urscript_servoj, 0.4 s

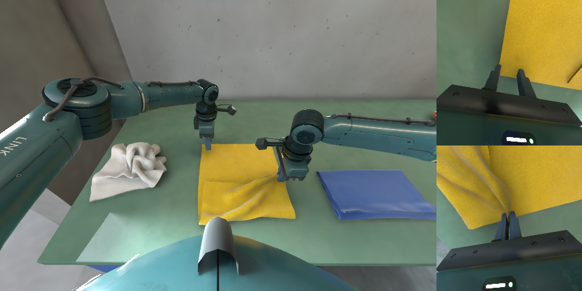R joints 82 50 -96 115 77 -80 -23, 414 -195 844, 7 -1 -100, 100 -1 7, 5. L joints 90 4 -111 52 103 -74 -44, 574 36 835, 0 0 -100, -100 0 0, 35. Torso joints 356. Base. Head 0 45. Camera 110 0 1286, 71 0 -71, 0 -100 0
servoj([1.4395, 0.8802, -1.6797, 2.0125, 1.3365, -1.3963, -0.3998]) # right
rq_move(244) # right
servoj([1.5674, 0.0715, -1.9301, 0.9130, 1.7944, -1.2862, -0.7653]) # left
rq_move(174) # left
set_torso([0.356])
set_base([0.000, 0.000, 0.0000])
set_head([-0.0011, 0.7870])

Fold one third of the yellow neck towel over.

servoj([1.4363, 0.8743, -1.7113, 2.0107, 1.2523, -1.3414, -0.3744]) # right
rq_move(255) # right
servoj([1.5683, 0.0717, -1.9296, 0.9129, 1.7949, -1.2871, -0.7656]) # left
set_head([-0.0011, 0.7858])
